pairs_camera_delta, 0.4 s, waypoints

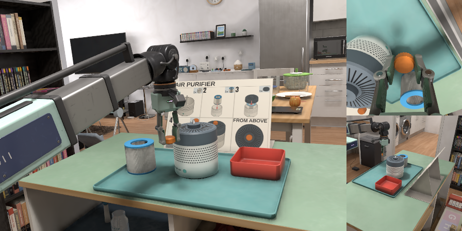R -12 64 891, 8 97 21, -89 16 -42, 32. Camera 405, -8 -97 -21

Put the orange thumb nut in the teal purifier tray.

position x=-1 y=+80 z=+8 rotation rx=+3.1 ry=+39.2 rz=+8.5 grip=-32
